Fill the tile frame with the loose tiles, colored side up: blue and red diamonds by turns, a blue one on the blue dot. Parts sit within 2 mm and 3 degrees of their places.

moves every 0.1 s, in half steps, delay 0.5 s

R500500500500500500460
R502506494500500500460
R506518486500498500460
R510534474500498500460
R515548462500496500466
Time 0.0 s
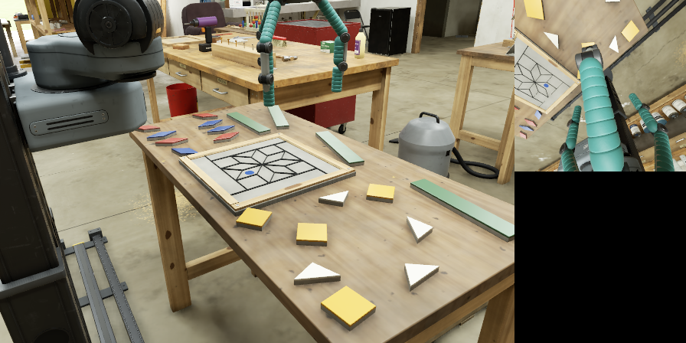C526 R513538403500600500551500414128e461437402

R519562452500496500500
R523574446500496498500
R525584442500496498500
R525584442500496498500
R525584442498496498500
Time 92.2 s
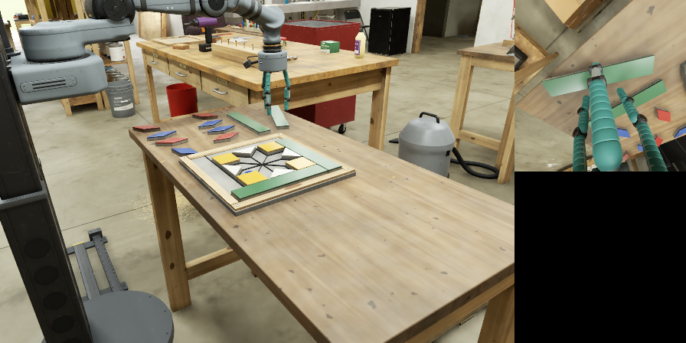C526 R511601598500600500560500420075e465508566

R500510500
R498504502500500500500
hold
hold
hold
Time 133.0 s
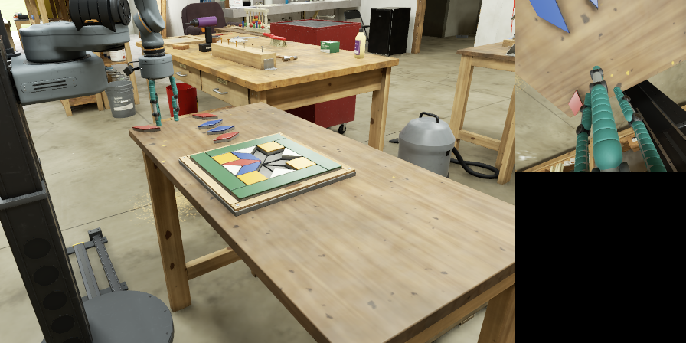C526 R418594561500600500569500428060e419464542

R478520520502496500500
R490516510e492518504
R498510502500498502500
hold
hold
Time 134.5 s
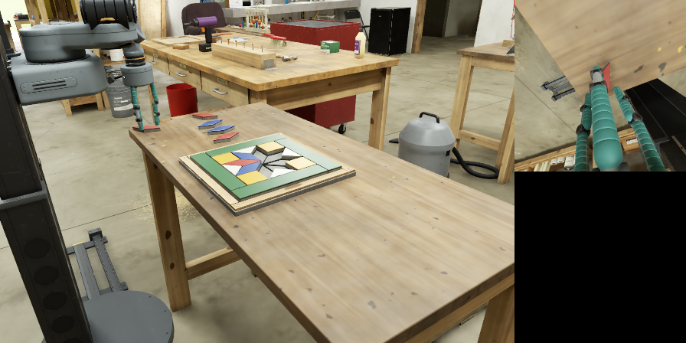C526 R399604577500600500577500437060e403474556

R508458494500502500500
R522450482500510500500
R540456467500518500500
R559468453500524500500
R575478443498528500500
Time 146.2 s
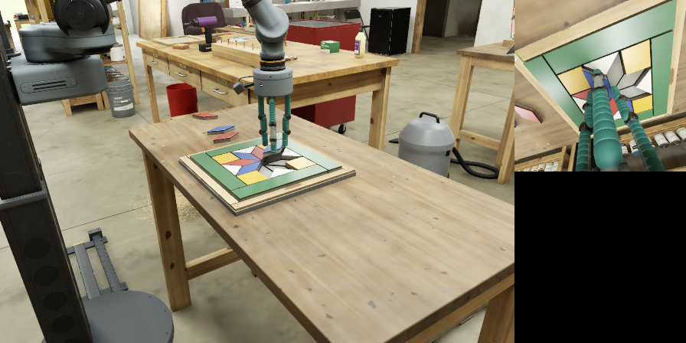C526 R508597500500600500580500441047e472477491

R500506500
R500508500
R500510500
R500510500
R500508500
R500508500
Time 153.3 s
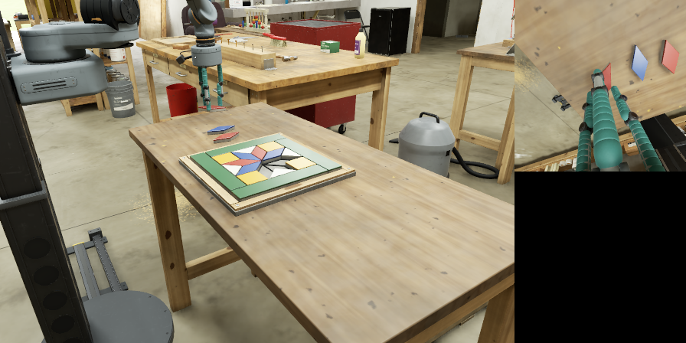C526 R457593589500600501576500435047e441474553

R555500403500492500500e533496429
R555500403500492500500e533496431
R555500405498492500500e531502434
R553500405498490500500e529504434
R553498405500490500500
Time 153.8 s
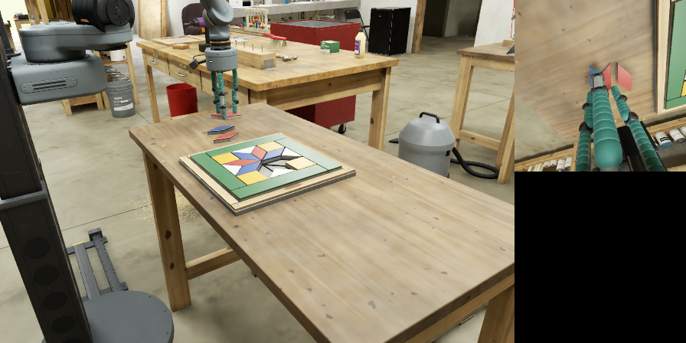C526 R472592563500600500581500442047e451470535

R553500405500492498500
R557498405498492498500
R555500405498492500500
R553500405498490500500
R553502407500490498500
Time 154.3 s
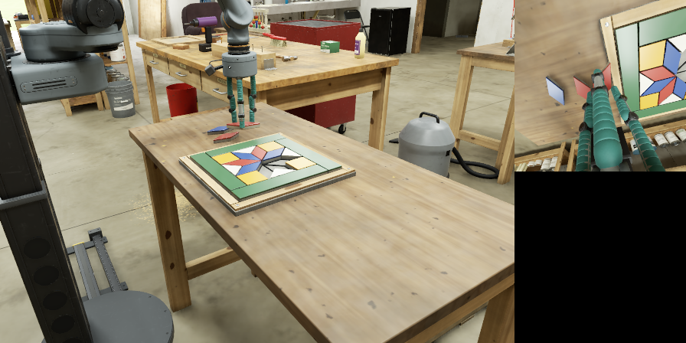C526 R487592538499600500586501449047e460470516

R551502411500492498500
R543506425500492500500
R533508441498492500500
R523510458498494498500
R516510474
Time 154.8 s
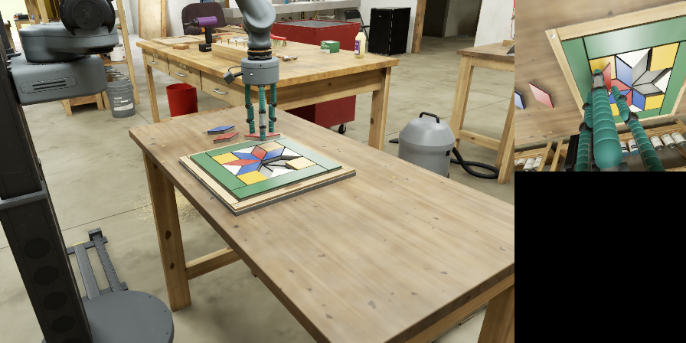C526 R501592512499600500590501456047e468472499

R508512488
R502512498
R500510502
R500506500
R500502500
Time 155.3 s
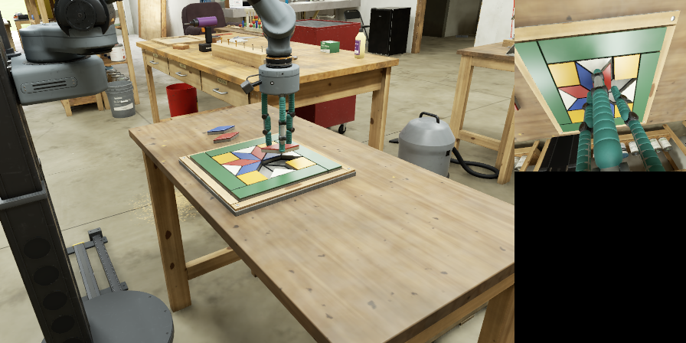C526 R512594494499600500593501463047e473477486

hold
hold
R500502500
R500504498
R500506498
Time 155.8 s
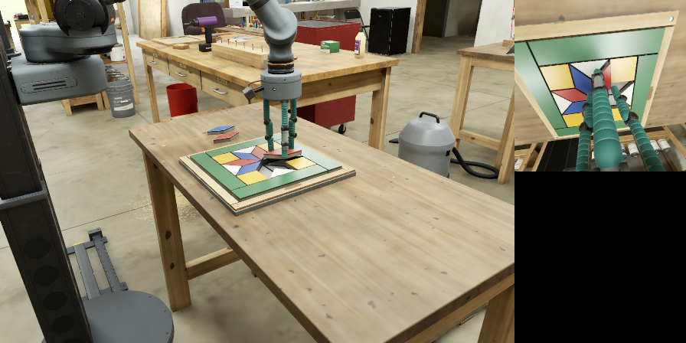C526 R513597492500600500593500463047e474479486

R502508500
R502508500
R500508500
R498508500
R498510500
R500508500
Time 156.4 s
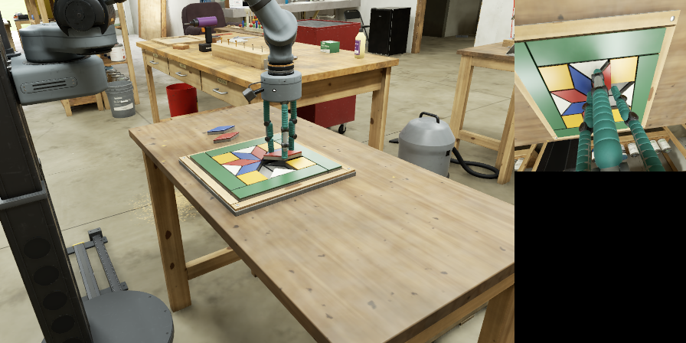C526 R513598492500600500593500463047e474480486

hold
R500500500500500500510
R498500500500500500506
hold
R500500500
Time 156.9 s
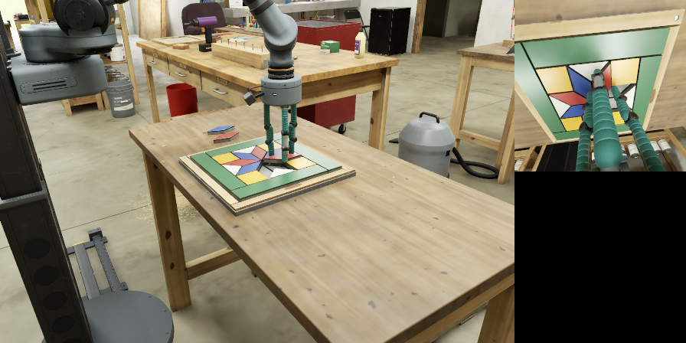C526 R513600492500600500593500463047e475482486

hold
hold
R498488502
R496478506500498500500
R486474520500496500500
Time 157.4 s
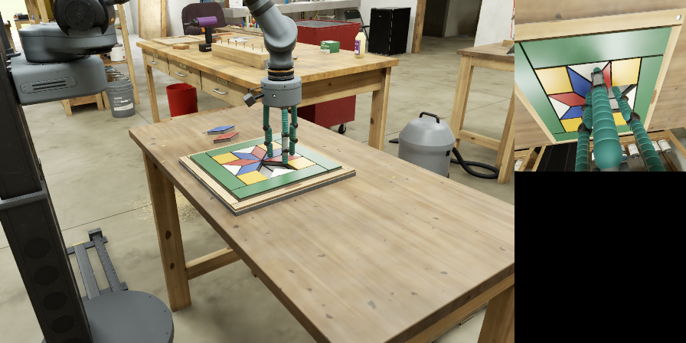C526 R513601492500600500593500463053e475482486

R477478538500494500507
R465482559500490500500
R455488573500488502500e477480544
R449494581500488502500e475486550
R447498585500490500500
R445500587500490500500
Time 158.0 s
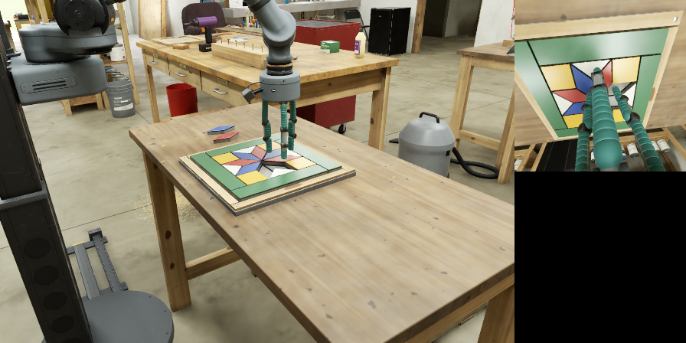C526 R512597494500600500593500464053e474479487

R447500587500488502500
R447500587500488502500
R445500585500488500500
R445500585502488500500
R447500585502488502500
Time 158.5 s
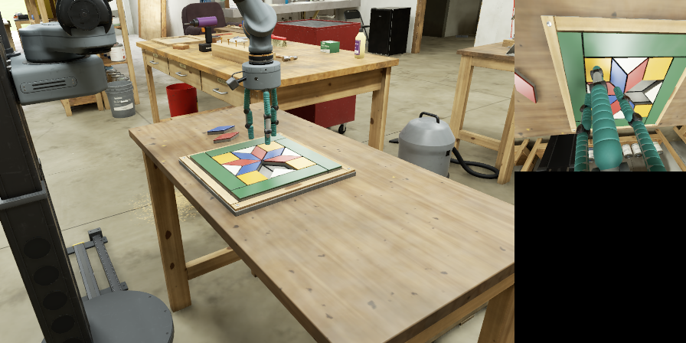C526 R500594513500600500596500474060e467473499

R447500585500488502500
R447500585500490502500
R449504583500490500500e467508557
R451506579502488500500
R457512565502488500500
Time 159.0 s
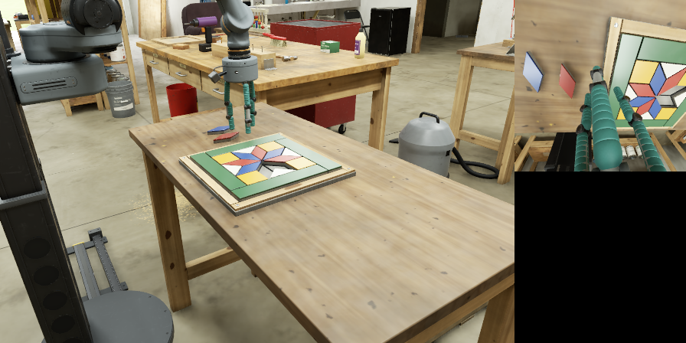C526 R485594536501600500599499484060e460470517

R467516555502490500500
R477522538500492502500
R486520524
R494514510502498500500
R498508502
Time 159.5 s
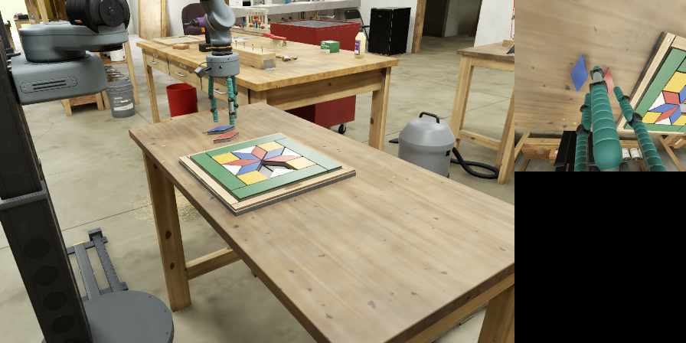C526 R471595558500600499600500495060e451471533

R500504498
R500502500
hold
hold
R500510500
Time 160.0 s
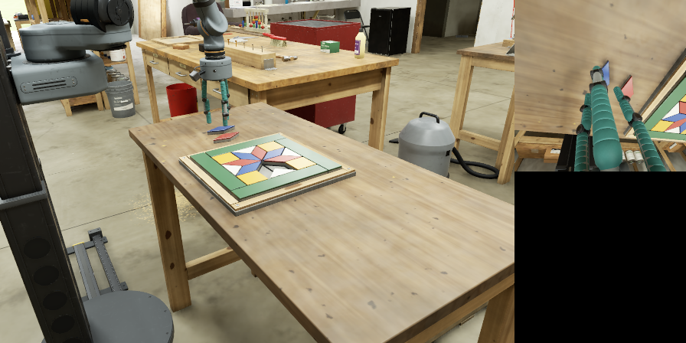C526 R465600567500600500600500501060e449475541

R500520498
R500522500500502500500
R500516500500502500482
R500510500
hold
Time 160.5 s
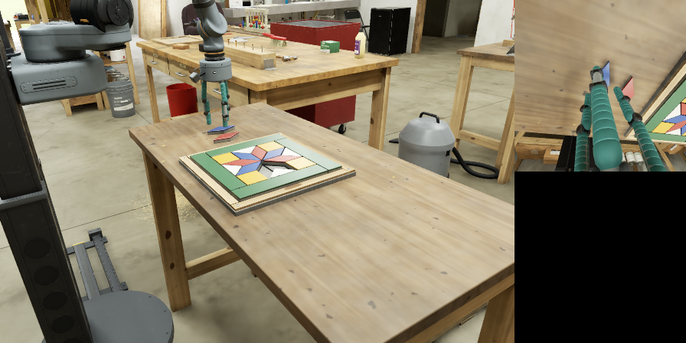C526 R465600567500600500600500501060e449476541

hold
hold
R500478498
R504458492500502500500
R512450476500510500500
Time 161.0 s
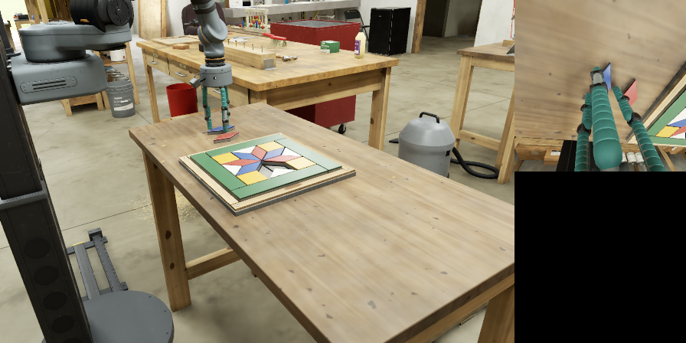C526 R465605567500600500600500500053e450479542

R523456456498520500500
R535468433498528500500
R543480419500534500500
R549488409500536500500
R551494403500534500500
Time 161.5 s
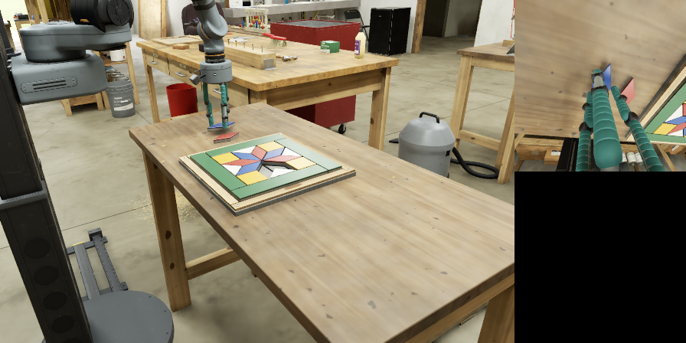C526 R465600567500600500600500499046e449476541

R550498401500534500500e527502424
R551500403500534500500
R551500403498534500500
R553500403498534500500
R553498405498534500500
